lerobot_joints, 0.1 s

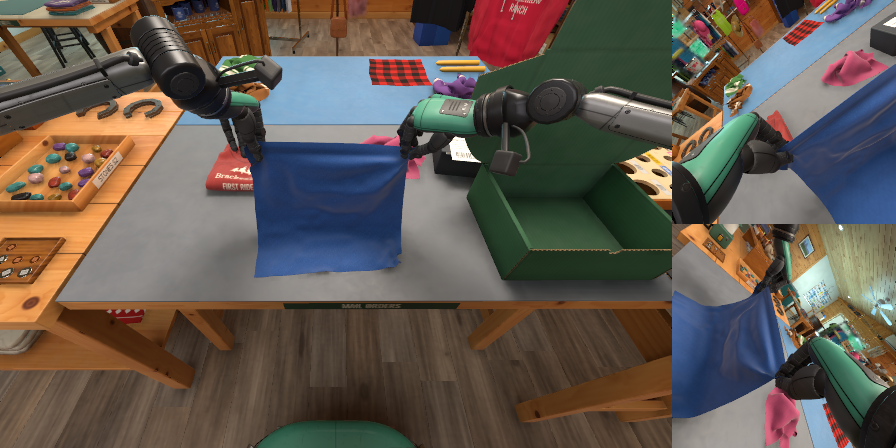R joints 95 62 -94 104 105 -28 -36, 568 -136 189, 37 19 -91, 40 85 34, 0, tips 14 43 124, 19 52 126, 4 50 126, -13 47 122, -28 49 109. L joints 93 51 -83 105 61 -68 56, 569 143 188, -1 -8 -100, -100 7 0, 0, tips 16 -43 125, 23 -51 126, 5 -49 125, -12 -47 122, -28 -49 109. Torso joints 250. Base. Head 0 43. Camera 133 0 499, 65 0 -76, 0 -100 0
{"right_j1.pos": 95.2, "right_j2.pos": 62.4, "right_j3.pos": -93.7, "right_j4.pos": 104.4, "right_j5.pos": 104.8, "right_j6.pos": -28.3, "right_j7.pos": -36.0, "right_grip.pos": 0, "right_thumb_x.pos": 14.4, "right_thumb_y.pos": 42.7, "right_thumb_z.pos": 124.4, "right_index_x.pos": 19.0, "right_index_y.pos": 51.8, "right_index_z.pos": 125.7, "right_middle_x.pos": 4.0, "right_middle_y.pos": 50.3, "right_middle_z.pos": 125.6, "right_ring_x.pos": -12.7, "right_ring_y.pos": 46.7, "right_ring_z.pos": 121.9, "right_little_x.pos": -27.9, "right_little_y.pos": 49.1, "right_little_z.pos": 109.1, "left_j1.pos": 92.6, "left_j2.pos": 50.7, "left_j3.pos": -82.9, "left_j4.pos": 105.1, "left_j5.pos": 61.5, "left_j6.pos": -68.3, "left_j7.pos": 56.1, "left_grip.pos": 0, "left_thumb_x.pos": 15.5, "left_thumb_y.pos": -43.2, "left_thumb_z.pos": 125.0, "left_index_x.pos": 23.2, "left_index_y.pos": -51.0, "left_index_z.pos": 125.9, "left_middle_x.pos": 4.6, "left_middle_y.pos": -48.5, "left_middle_z.pos": 125.4, "left_ring_x.pos": -12.4, "left_ring_y.pos": -47.4, "left_ring_z.pos": 121.9, "left_little_x.pos": -27.7, "left_little_y.pos": -49.3, "left_little_z.pos": 109.1, "t1.pos": 250.3, "forward.pos": 0.0, "left.pos": 0.0, "turn_left.pos": 0.0, "pan.pos": -0.1, "tilt.pos": 42.9}

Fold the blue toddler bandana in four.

{"right_j1.pos": 95.4, "right_j2.pos": 59.6, "right_j3.pos": -96.5, "right_j4.pos": 101.0, "right_j5.pos": 103.0, "right_j6.pos": -25.7, "right_j7.pos": -34.3, "right_grip.pos": 0, "right_thumb_x.pos": 16.9, "right_thumb_y.pos": 63.4, "right_thumb_z.pos": 115.8, "right_index_x.pos": 19.4, "right_index_y.pos": 37.7, "right_index_z.pos": 119.9, "right_middle_x.pos": 4.6, "right_middle_y.pos": 43.5, "right_middle_z.pos": 122.0, "right_ring_x.pos": -12.7, "right_ring_y.pos": 46.7, "right_ring_z.pos": 121.8, "right_little_x.pos": -27.8, "right_little_y.pos": 49.1, "right_little_z.pos": 109.1, "left_j1.pos": 92.3, "left_j2.pos": 48.3, "left_j3.pos": -85.2, "left_j4.pos": 100.9, "left_j5.pos": 59.9, "left_j6.pos": -65.8, "left_j7.pos": 55.4, "left_grip.pos": 0, "left_thumb_x.pos": 17.7, "left_thumb_y.pos": -65.1, "left_thumb_z.pos": 115.5, "left_index_x.pos": 19.6, "left_index_y.pos": -38.4, "left_index_z.pos": 120.6, "left_middle_x.pos": 4.1, "left_middle_y.pos": -42.8, "left_middle_z.pos": 122.5, "left_ring_x.pos": -12.4, "left_ring_y.pos": -47.7, "left_ring_z.pos": 121.9, "left_little_x.pos": -27.1, "left_little_y.pos": -50.1, "left_little_z.pos": 109.1, "t1.pos": 252.1, "forward.pos": -0.1, "left.pos": 0.0, "turn_left.pos": 0.0, "pan.pos": -0.1, "tilt.pos": 42.9}
